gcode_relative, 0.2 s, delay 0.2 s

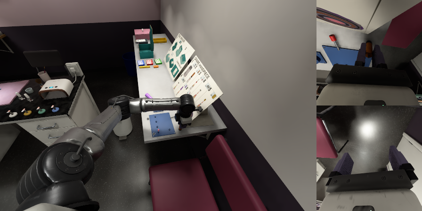R 443 -438 21, 0 0 -100, 0 -100 0, 94. L 506 407 51, 0 0 -100, -26 -97 0, 19. Base. Head 65 46. Camera 194 73 663, 30 63 -72, 91 -43 0

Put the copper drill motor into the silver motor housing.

T2 G91 G1 X-0.8 Y2.8 Z13.1 A0.0 B0.0 C0.0 S0.0
